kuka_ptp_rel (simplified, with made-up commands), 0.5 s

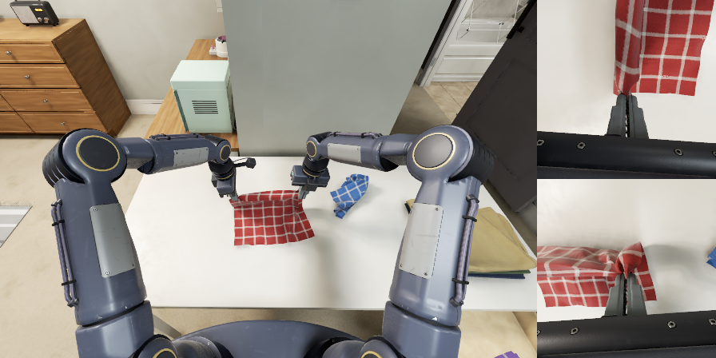R joints 3 53 16 80 -32 53 24, 561 -114 915, 1 14 -99, 5 -99 -14, 2. L joints 6 54 21 81 -37 53 -56, 560 117 906, 2 -14 -99, -100 -5 -2, 2. Torso joints 565. Base. Head 0 49. Camera 53 0 1576, 66 0 -75, 0 -100 0

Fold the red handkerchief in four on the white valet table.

R: PTP_REL {A1 1.23, A2 -2.83, A3 -0.87, A4 10.71, A5 -4.95, A6 -10.38, A7 3.36}
R: GRIP(0.0)
L: PTP_REL {A1 -0.98, A2 -3.60, A3 -2.73, A4 12.22, A5 -5.58, A6 -11.17, A7 9.44}
L: GRIP(0.0)
